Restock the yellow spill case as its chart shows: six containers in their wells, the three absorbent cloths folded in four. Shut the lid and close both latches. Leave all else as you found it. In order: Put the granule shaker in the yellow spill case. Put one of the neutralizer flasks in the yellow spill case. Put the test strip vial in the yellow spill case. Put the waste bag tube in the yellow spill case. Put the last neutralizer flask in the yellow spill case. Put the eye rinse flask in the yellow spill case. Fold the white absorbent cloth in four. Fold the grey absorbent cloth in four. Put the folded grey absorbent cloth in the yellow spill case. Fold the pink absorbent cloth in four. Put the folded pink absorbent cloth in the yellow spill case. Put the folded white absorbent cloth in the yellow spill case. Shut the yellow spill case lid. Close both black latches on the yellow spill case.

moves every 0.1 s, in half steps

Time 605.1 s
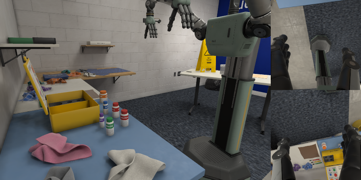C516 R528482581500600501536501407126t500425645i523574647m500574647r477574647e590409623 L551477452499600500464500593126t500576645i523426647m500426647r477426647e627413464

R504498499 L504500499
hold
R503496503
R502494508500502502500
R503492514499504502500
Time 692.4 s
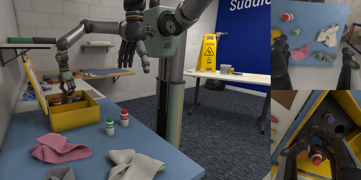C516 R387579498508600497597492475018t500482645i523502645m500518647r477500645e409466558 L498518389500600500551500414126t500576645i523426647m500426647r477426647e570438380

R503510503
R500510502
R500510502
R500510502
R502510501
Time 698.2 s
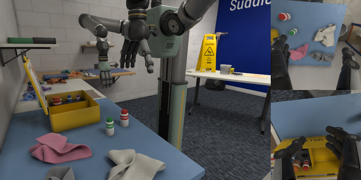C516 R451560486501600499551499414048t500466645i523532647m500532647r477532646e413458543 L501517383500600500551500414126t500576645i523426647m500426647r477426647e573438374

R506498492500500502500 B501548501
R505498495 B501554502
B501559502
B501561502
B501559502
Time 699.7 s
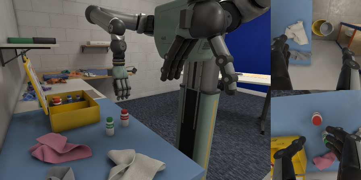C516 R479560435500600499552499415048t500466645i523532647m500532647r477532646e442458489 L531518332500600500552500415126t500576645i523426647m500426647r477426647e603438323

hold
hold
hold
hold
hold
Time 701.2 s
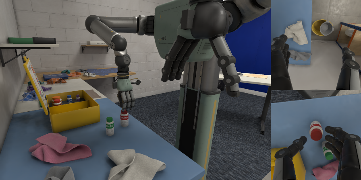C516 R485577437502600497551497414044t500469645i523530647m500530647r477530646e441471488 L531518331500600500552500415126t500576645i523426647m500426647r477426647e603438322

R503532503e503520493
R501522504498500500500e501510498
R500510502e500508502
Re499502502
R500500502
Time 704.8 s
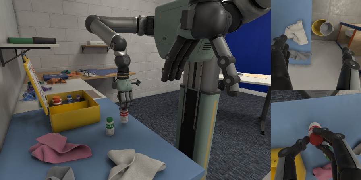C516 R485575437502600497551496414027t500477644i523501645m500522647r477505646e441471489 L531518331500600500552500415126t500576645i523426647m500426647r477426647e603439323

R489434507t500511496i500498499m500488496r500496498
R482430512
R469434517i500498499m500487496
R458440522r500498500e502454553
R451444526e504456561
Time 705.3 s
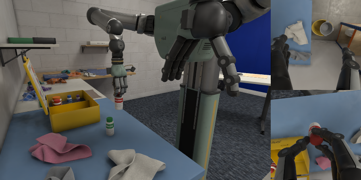C516 R476558441502600496551496414027t500478644i523499644m500523647r477503646e440459499 L531518331500600500552500415126t500576645i523426647m500426647r477426647e603438323

R447450529
R445456529
R441462530
R436474533
R434486534e511482549
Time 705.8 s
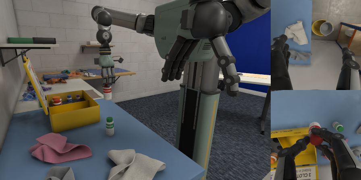C516 R460549449502600497551496414027t500478644i523499643m500523647r477503646e443453517 L531518331500600500552500415126t500576645i523426647m500426647r477426647e603438323

R432494534e513476540
R432498534500500502500e511488538
R433500536e509504537
R433500536e508506533
R433500536e507508529
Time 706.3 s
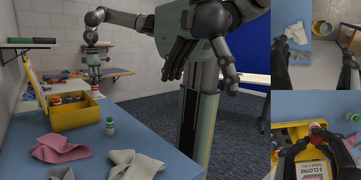C516 R441549458502600497551496414027t500478644i523499643m500523647r477503646e446451528 L531518331500600500552500415126t500576645i523426647m500426647r477426647e603438323

R433502536e505506523
R432500534
R432500534
R434500536
R434500534
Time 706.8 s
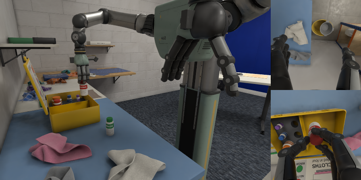C516 R422549468502600497551496414027t500478644i523499643m500523647r477503646e447452534 L531518331500600500552500415126t500576645i523426647m500426647r477426647e603438323

R432500534m500486496r500499500
R434500534
R434500536
R432502534
R436512533
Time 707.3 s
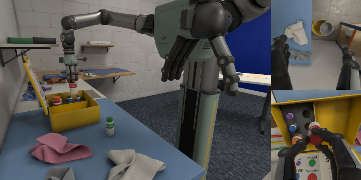C516 R403550477502600497551496414027t500478644i523499643m500523647r477503646e447454534 L531518331500600500552500415126t500576645i523426647m500426647r477426647e603438323

R443524530
R458538522
R475544514
R490538509
R495526505
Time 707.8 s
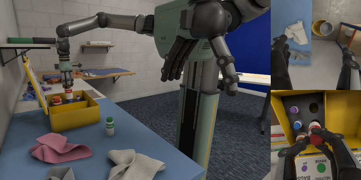C516 R395561482502600497551497414027t500478644i523499643m500523647r477503646e444459530 L531518331500600500552500415126t500576645i523426647m500426647r477426647e603438323

R499512502
hold
Rm500485495
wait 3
R502498500
R504498499
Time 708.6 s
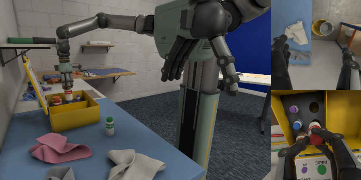C516 R395562482502600497551497414027t500478644i523499643m500523647r477503646e444460529 L531518331500600500552500415126t500576645i523426647m500426647r477426647e603438323

hold
hold
hold
R502500500498500500500
R502504500
R502508501498500500500
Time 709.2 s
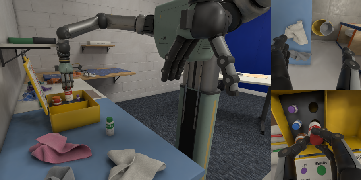C516 R395563481502600496551496414027t500478644i523499643m500523647r477503646e444460530 L531518331500600500552500415126t500576645i523426647m500426647r477426647e603438323

R502510501
R502510501498500500500e499520502
R502508500496500501500e499520506
R502510501e500508502
R500508502e500502498
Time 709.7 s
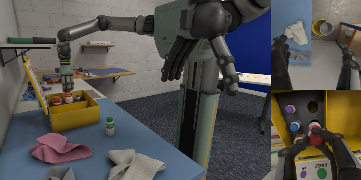C516 R395567482501600494551495414027t500478644i523499643m500523647r477503646e444463531 L531518332500600500552500415126t500576645i523426647m500426647r477426647e603438323

R502508501499502502500
R502508500
R502512501498500500500
R502508500
R502508500
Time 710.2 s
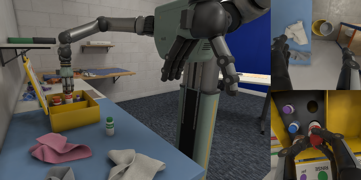C516 R395569481501600493551494414027t500478644i523499643m500523647r477503646e445465532 L531518331500600500552500415126t500576645i523426647m500426647r477426647e603439323

R502510500
R502510501
R502508501
R502508501
R502510501
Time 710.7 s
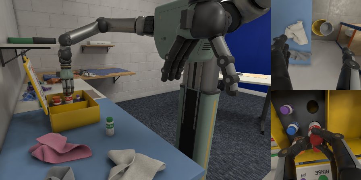C516 R395573481500600493551494414027t500478644i523499643m500523647r477503646e444467531 L531518331500600500552500415126t500576645i523426647m500426647r477426647e603439323

R502510500
R502508500t500510497m500484494r500500499
R502508500
R502510501
R502510501
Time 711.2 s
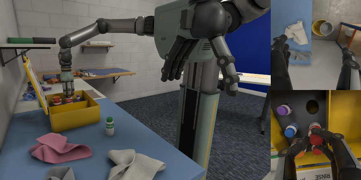C516 R395576481501600493551494414027t500478644i523499643m500522647r477504645e444468530 L531518331500600500552500415126t500576645i523426647m500426647r477426647e603439323

R502508501
R502508501
R502510500r500501501
R500510500
R500508500
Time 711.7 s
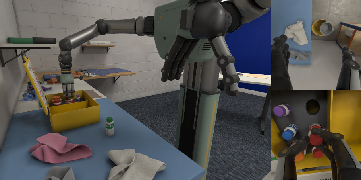C516 R394579481500600493551494414027t500478644i523499643m500522647r477504646e444470530 L531518331500600500552500415126t500576645i523426647m500426647r477426647e603439323

R502508501
R504510501
R502510501
hold
R502498501
hold
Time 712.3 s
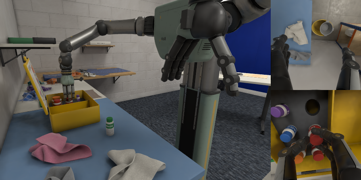C516 R395581481500600493551494414027t500478644i523499643m500522647r477504646e443471529 L531518331500600500552500415126t500576645i523426647m500426647r477426647e603439323

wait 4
Rt500508498m500487496
Rt500503499m500495499
Rt500499500m500501500
Ri500501500r500501500
Rt500499500i500502500
Rt500499500m500500499r500502500
Rt500497500i500504500m500502499r500504500
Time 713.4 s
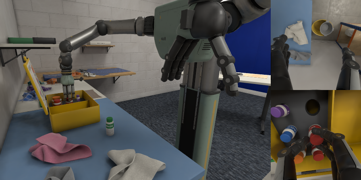C516 R395581481500600493551494414031t500476644i523500643m500525647r477505646e443471529 L531518331500600500552500415126t500576645i523426647m500426647r477426647e603439323

R502498500t500493500i500512501m500506499r500511500
Rt500490500i500517502m500510500r500519500
Ri500524503m500509500r500523500
Rt500496500i500524502m500504500r500519500
Ri500513501m500499500r500508500
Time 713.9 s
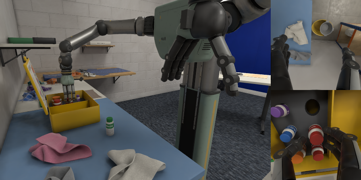C516 R395581481500600493551494414050t500467644i523527646m500535647r477530646e443471529 L531518331500600500552500415126t500576645i523426647m500426647r477426647e603439323

Rt500501501i500504501m500496500r500501501
Rt500502501m500496500r500498501
Rt500503500m500496500
Rt500503500m500496500
hold
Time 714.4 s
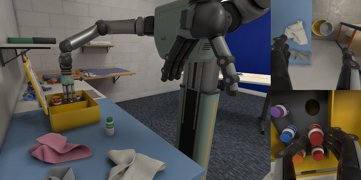C516 R395581481500600493551494414042t500469645i523528647m500529647r477528647e443471529 L531518331500600500552500415126t500576645i523426647m500426647r477426647e603439323

hold
hold
R502486501
R502472501
R500454502
R504442499
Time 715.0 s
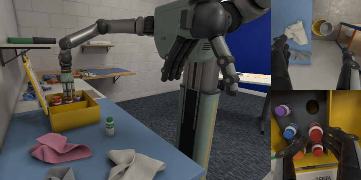C516 R395576481500600493551494414040t500470645i523528647m500528647r477528647e444469531 L531518331500600500552500415126t500576645i523426647m500426647r477426647e603439323

R516436490
R532442478502500500500
R549460462
R560480451501500498500
R563490446e495488481
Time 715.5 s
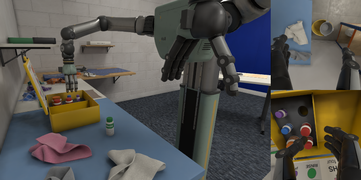C516 R404564473501600494550494414040t500470645i523528647m500528647r477528647e445464533 L531518331500600500552500415126t500576645i523426647m500426647r477426647e603439323

R566492448501498498500e493492479
R566492450e492496475
R568492447501500498500
R568494447
R566492448
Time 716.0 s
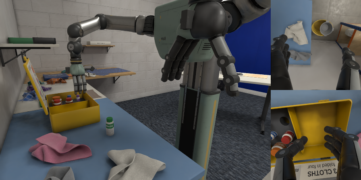C516 R421562458502600495551495414040t500470645i523528647m500528647r477528647e443462526 L531518331500600500552500415126t500576645i523426647m500426647r477426647e603438323

R565492446
R565494446501500498500
R563496446e491492445
R565498446
R565500446
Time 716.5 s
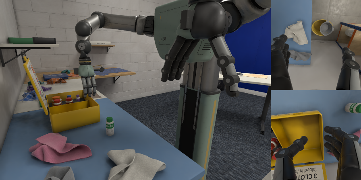C516 R439561443503600496551495414040t500470645i523528647m500528647r477528647e441461514 L531518331500600500552500415126t500576645i523426647m500426647r477426647e603438323

R563502446
R563504446
R565504444
R563504444
R563504446e504504431
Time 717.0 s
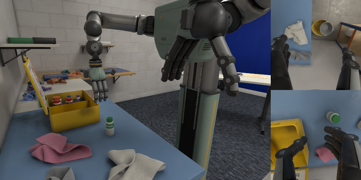C516 R456562428502600496551495414040t500470645i523528647m500528647r477528647e440463497 L531518331500600500552500415126t500576645i523426647m500426647r477426647e603438323

R563504446e509502426
R560508449
R545526463
R526542480
R513540493
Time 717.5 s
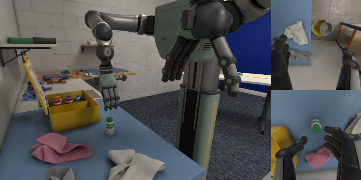C516 R469568415502600496551495414040t500470645i523528647m500528647r477528647e442467481 L531518331500600500552500415126t500576645i523426647m500426647r477426647e603438323

R504532501
R501516504
hold
R500498502
hold
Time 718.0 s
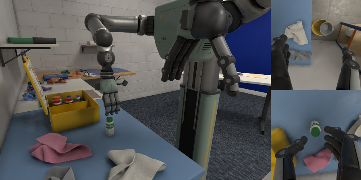C516 R469572415503600496551495414040t500470645i523528647m500528647r477528647e442470481 L531518331500600500552500415126t500576645i523426647m500426647r477426647e603438323

hold
hold
hold
R499498506
hold
R501500504
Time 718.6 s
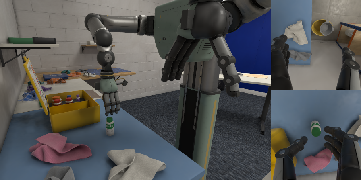C516 R469572416502600496551495414040t500470645i523528647m500528647r477528647e442470481 L531518331500600500552500415126t500576645i523426647m500426647r477426647e603438323

hold
hold
R500504502
R500512502
R500522502
R502528501
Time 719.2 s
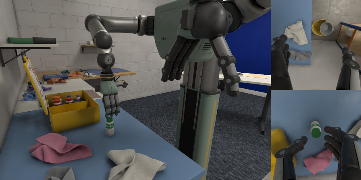C516 R469575416503600496551495414040t500470645i523528647m500528647r477528647e442472480 L531518331500600500552500415126t500576645i523426647m500426647r477426647e603438323

R502528500
R502528500
R502524501
R501516504
hold
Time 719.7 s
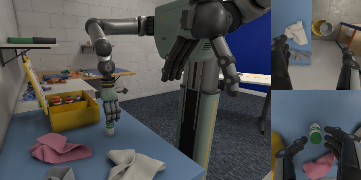C516 R469582415503600496551495414040t500470645i523528647m500528647r477528647e443477479 L531518331500600500552500415126t500576645i523426647m500426647r477426647e603438323

R500502502
hold
hold
Rt500502500i500498500m500498500r500498500
Rt500505500i500494500m500495500r500494500
Rt500505500m500495500
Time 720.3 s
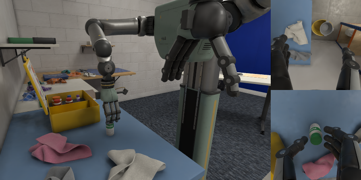C516 R469583415502600496551495414037t500472645i523526647m500526647r477526647e443477479 L531518331500600500552500415126t500576645i523426647m500426647r477426647e603438323

Rt500505500i500494500m500495500r500494500
Rt500505500i500494500m500495500r500494500
Rt500505500i500494500m500495500r500494500
Rt500505500i500494500m500495500r500494500
Rt500500499i500494500m500500499r500494500
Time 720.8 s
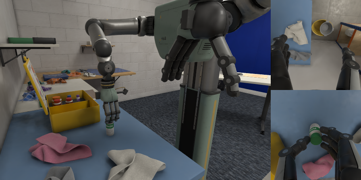C516 R469583415503600496551495414025t500478645i523517647m500521647r477517647e443477479 L531518331500600500552500415126t500576645i523426647m500426647r477426647e603438323

Rt500499500i500494500r500494500
Ri500494500r500494500
Ri500494500r500494500
Ri500494500m500501501r500494500
Ri500494500r500494500
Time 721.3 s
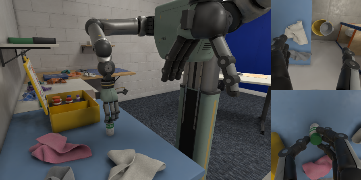C516 R469583415502600496551495414027t500477645i523508647m500522646r477509647e443477479 L531518331500600500552500415126t500576645i523426647m500426647r477426647e603438323

Rt500504499i500498499m500499500r500498499
Rt500510498i500497498m500495499r500497498
Rt500514496i500495497m500492498r500495497
Rt500510496i500497498m500493498r500497498
Rt500509497i500497499m500490497r500497499
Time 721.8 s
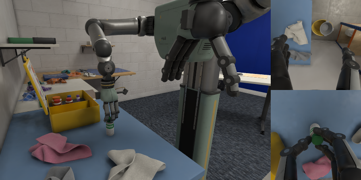C516 R469583415503600496551495414023t500482644i523502645m500524647r477503645e443477479 L531518331500600500552500415126t500576645i523426647m500426647r477426647e603438323

Rm500488497r500499500
hold
hold
R501486504t500508497i500499500m500487496e500486498 L497500505
R501474504t500509497r500499500 L492502508
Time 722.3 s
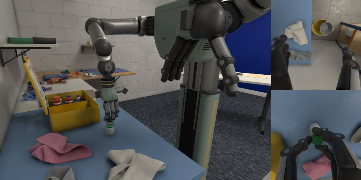C516 R469581415502600496551495414023t500483644i523501644m500523647r477502645e443476479 L531518331500600500552500415126t500576645i523426647m500426647r477426647e603438323

R499458502m500488497r500498500 L485502514
R499446504500500498500m500487496r500498499 L479504517
R497436507 L476508520
R494428510 L472510523
R482432521 L472508521
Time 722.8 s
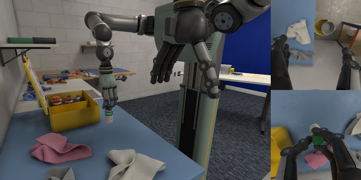C516 R468565416503600495551494414023t500483644i523500644m500524647r477500644e442467483 L524521336500600500552500415126t500576645i523426647m500426647r477426647e596435323

R472440531e495458540 L472508521
R465450543e497454548 L470508521
R460456548e500446553 L470508521
R458462551e501456557 L472508521
R457464551 L472508523500502500500
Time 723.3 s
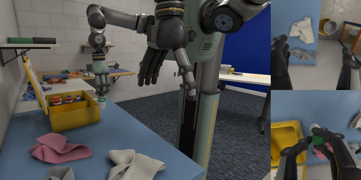C516 R457553428503600495551494414023t500483644i523500644m500524647r477500644e441455497 L516523341500600500552500415126t500576645i523426647m500426647r477426647e586432324

R455472554 L472508521
R454480558 L472510521
R454490560 L472508521
R454496558 L472508521
R454498560500500502500e508498553 L472510521e461492509
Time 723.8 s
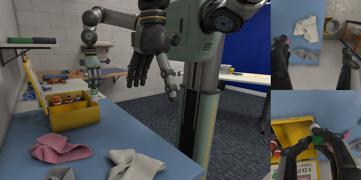C516 R445550443504600495551494414023t500483644i523500644m500524647r477500644e442454515 L508526346500600500552500414126t500576645i523426647m500426647r477426647e576431325

R454500560 L472510521
R456500559 L474508520
R454500560 L472508521
R456502559 L472508519
R456502558 L472510519
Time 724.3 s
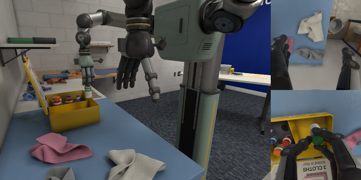C516 R432551459503600495551494414023t500483644i523500644m500524647r477500644e445455529 L499529351500600500552500414126t500576645i523426647m500426647r477426647e566430328

R456500559e513502538 L474510519
R454500560e513502536 L474510520
R456500558e511506530 L474508520
R456502559e511508528 L474508520500502502500
R456500559e512504526 L472508519
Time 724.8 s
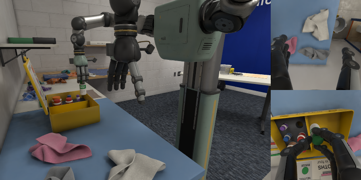C516 R420551476503600495551494414023t500483644i523500644m500524647r477500644e449457540 L491532357500600500551500414126t500576645i523426647m500426647r477426647e556430331

R456502558i500499500m500486496r500500501 L474510519
R459512555 L474510519
R463524552 L474508519
R474538539 L477508516
R485542524 L480508513
